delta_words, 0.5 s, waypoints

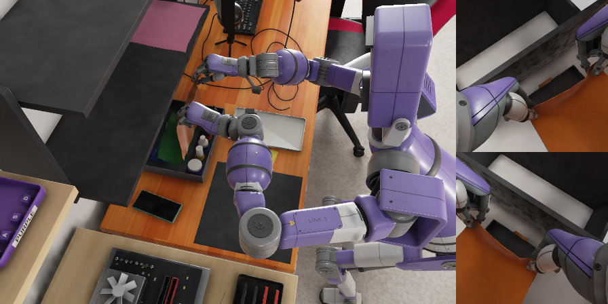R -103 903 906, -71 70 4, -70 -71 5, 0, tips 15 46 124, 16 60 125, 6 45 63, -10 43 56. L -142 901 743, -67 70 24, 66 71 -24, 0, tips 15 -44 125, 16 -60 126, 6 -45 63, -10 -43 56. Base. Camera 1128, -1 82 57, 100 1 0

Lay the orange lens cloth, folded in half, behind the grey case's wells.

R left 7 down 18 away 2 tipright 1t501509497i501492498m500500500r500500500 L left 7 down 18 away 1 tipright 1 open 1t501491496i502510497m500500500r500500500 B500500500
